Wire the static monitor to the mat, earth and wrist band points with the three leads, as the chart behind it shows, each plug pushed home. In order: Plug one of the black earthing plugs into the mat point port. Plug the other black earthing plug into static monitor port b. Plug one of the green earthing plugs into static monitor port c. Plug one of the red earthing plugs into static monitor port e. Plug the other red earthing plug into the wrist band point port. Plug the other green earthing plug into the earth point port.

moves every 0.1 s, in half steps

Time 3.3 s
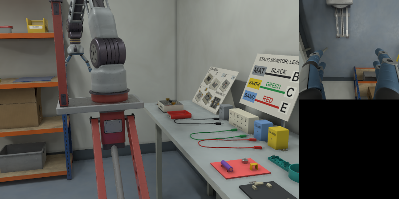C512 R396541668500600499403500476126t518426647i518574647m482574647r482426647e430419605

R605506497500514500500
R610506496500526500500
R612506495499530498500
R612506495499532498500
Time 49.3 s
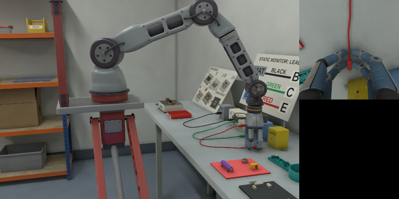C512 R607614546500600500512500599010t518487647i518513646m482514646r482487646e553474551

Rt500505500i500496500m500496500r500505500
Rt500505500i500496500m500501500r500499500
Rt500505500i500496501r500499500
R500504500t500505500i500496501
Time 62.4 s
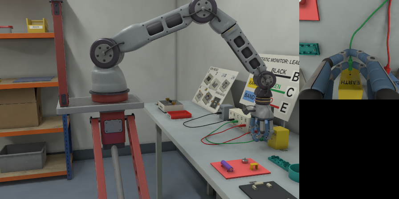C512 R614606544498600500474500597000t519498647i518507646m482513646r482492645e553473551

hold
hold
hold
hold
R505500502502500499500
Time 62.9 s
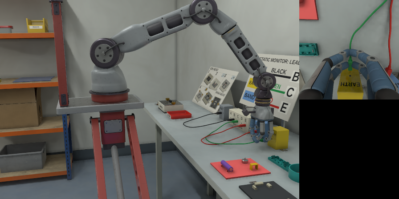C512 R614607544498600499474500597000t519498647i518507646m482513646r482492645e553473551

R511498503501500497500
R511498503
R511500503
R511500503
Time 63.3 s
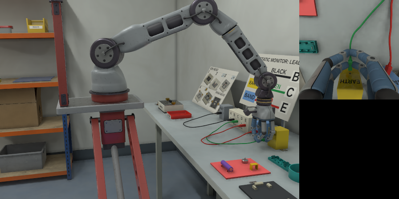C512 R617607545500600500474500597000t519498647i518507646m482513646r482492645e553474551

R511500503
Rt500541463
hold
hold
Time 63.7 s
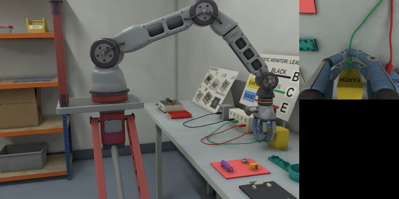C512 R618607545499600500474500597000t519498646i518507646m482513646r482492645e554475551

hold
R510500501
R517500502
R518500504
R521500505
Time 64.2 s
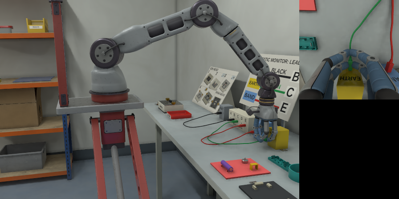C512 R619607546499600500474500596000t519498646i518507646m482513645r482493645e554476552

R521500505
R518500504
R520500503
hold
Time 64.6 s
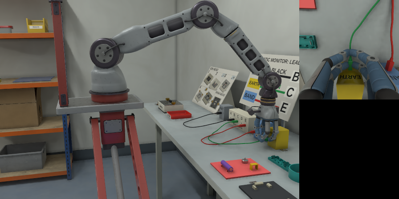C512 R620607546498600500474500596000t519498646i518507646m482513645r482493645e555477552

hold
R511500503
R505500502
R502500499
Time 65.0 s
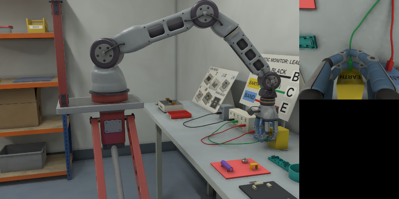C512 R620607546499600500474500596000t519498646i518507646m482513645r482493645e554477552

R499500498
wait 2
Rt500540464i500448447m500447452r500549452
Rt500530476i500457465m500456468r500540468
Rt500505493i500485490m500481491r500514492
Rt500485500i500510500m500504500r500491501
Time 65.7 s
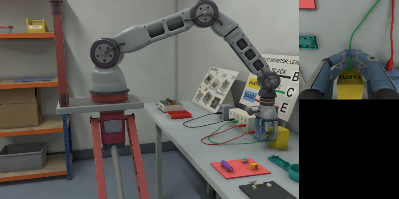C512 R620606546500600500474500597000t519496646i518506646m482513646r482492645e554476552

Rt500483501i500515501m500507501r500487502
R500502500t500483502i500518503m500508501r500487502
Rt500493501i500511502r500492501
Rt500499500i500503500m500502500r500498500
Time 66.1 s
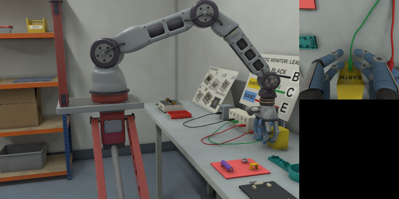C512 R620607546500600500474500597028t519478647i518522647m482520647r482479647e554476552

Rt500502500i500498500m500499500r500501500
Rm500499500
hold
hold
R497486499
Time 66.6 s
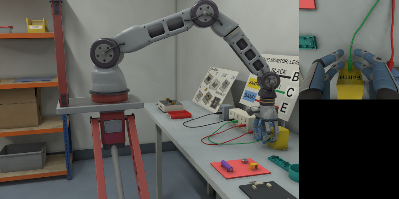C512 R620606546500600500474500597024t519480647i518520647m482520647r482480647e554476552

R490472499
R478452501
R463438504
R446432509
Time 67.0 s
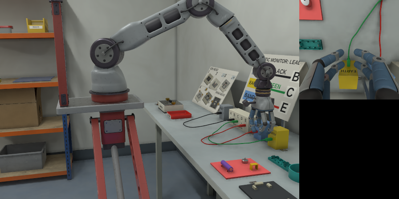C512 R615597546500600500474500597024t519480647i518520647m482520647r482480647e550466552

R431438515
R424444519
R425452521
R433460519
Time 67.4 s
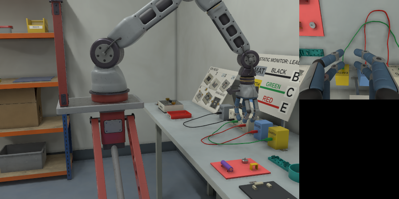C512 R598584550500600500474501597024t519480647i518520647m482520647r482480647e539449554

R447468516
R462478510
R476486506
hold
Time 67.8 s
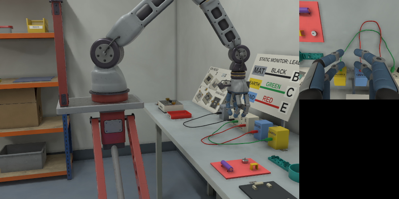C512 R591579552500600500474500597024t519480647i518520647m482520647r482480647e533441555

R498498501
hold
hold
hold
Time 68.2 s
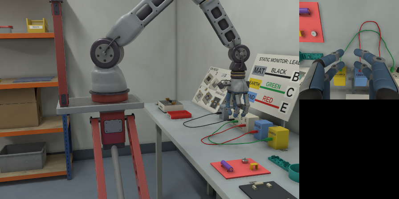C512 R590579552500600500474500597024t519480647i518520647m482520647r482480647e533441555

hold
hold
hold
hold
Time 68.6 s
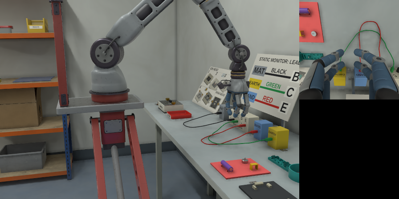C512 R590579552500600500474500597024t519480647i518520647m482520647r482480647e533441555

done
